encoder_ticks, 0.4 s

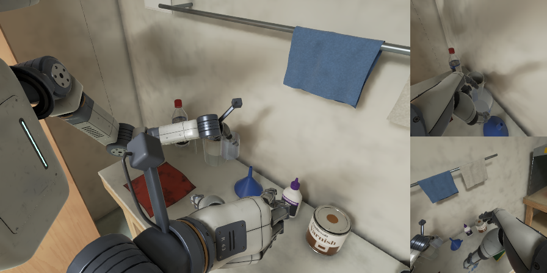R joints 34 37 -22 127 -121 69 -111, 437 -24 1356, 0 81 -59, 100 3 3, 96, tips 15 -12 123, 21 106 124, 4 106 125, -13 107 122, -28 104 102. L joints 13 24 -3 95 -25 -95 123, 460 435 1136, 53 27 -80, 44 -90 -1, 42, tips 15 -8 125, 15 -85 125, 6 -44 63, -10 -42 56, -22 -42 51. Torso joints 860. Camera 408 -276 1659, -4 80 -59, 100 3 -2
2440,2469,1801,3489,672,2832,782,96,15,-12,123,21,106,124,4,106,125,-13,107,122,-28,104,102,2200,2326,2014,3127,1765,968,3452,42,15,-8,125,15,-85,125,6,-44,63,-10,-42,56,-22,-42,51,860

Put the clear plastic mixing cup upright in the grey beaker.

2442,2469,1801,3489,672,2834,784,96,15,-12,123,21,106,124,4,106,125,-13,107,122,-28,104,102,2219,2406,2114,3047,1811,983,3446,27,16,-27,123,16,-67,124,6,-45,62,-11,-42,56,-21,-41,52,859
